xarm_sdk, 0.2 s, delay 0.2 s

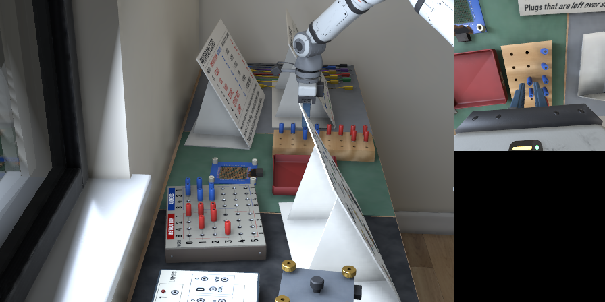R 453 -507 92, 0 0 -100, -12 -99 0, 18. Base. Camera 703 1344 880, -1 -90 -43, -100 2 0
arm.set_servo_cartesian([452.7, -507.5, 92.2, 179.8, -0.1, -6.9])
arm.set_gripper_position(137)
base.move(0.0, 0.0, 0.0)

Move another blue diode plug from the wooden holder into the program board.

arm.set_servo_cartesian([452.5, -508.6, 88.1, 179.6, -0.1, -7.0])
base.move(-0.1, 0.0, 0.0)
